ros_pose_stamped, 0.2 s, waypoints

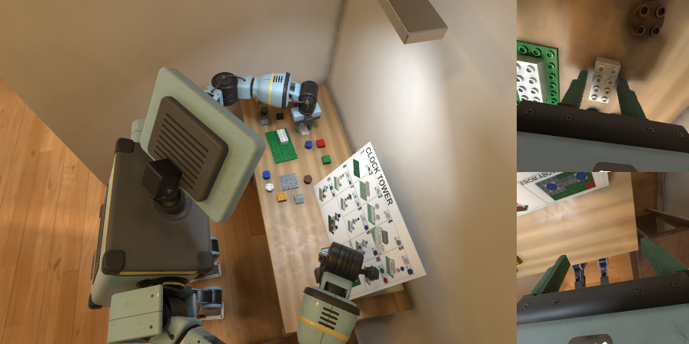R 500 -210 204, 0 0 -100, 0 -100 0, 110. L 582 447 19, 1 0 -100, 99 11 1, 46. Base. Camera 315 -363 1116, 4 49 -87, 99 -13 -3
right_pose: {position: {x: 0.4997, y: -0.2095, z: 0.2035}, orientation: {x: -1.000, y: 0.000, z: 0.000, w: 0.002}}
right_gripper: {position: 0.1100}
left_pose: {position: {x: 0.5820, y: 0.4471, z: 0.0193}, orientation: {x: 0.667, y: 0.745, z: 0.004, w: 0.002}}
left_gripper: {position: 0.0464}
base: {forward: 0.0000, left: 0.0000, turn_left: 0.000}

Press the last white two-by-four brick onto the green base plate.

right_pose: {position: {x: 0.4996, y: -0.2096, z: 0.2035}, orientation: {x: -1.000, y: 0.000, z: 0.000, w: 0.002}}
left_pose: {position: {x: 0.5820, y: 0.4466, z: 0.0196}, orientation: {x: 0.668, y: 0.745, z: 0.004, w: 0.002}}
base: {forward: -0.0002, left: 0.0002, turn_left: 0.000}
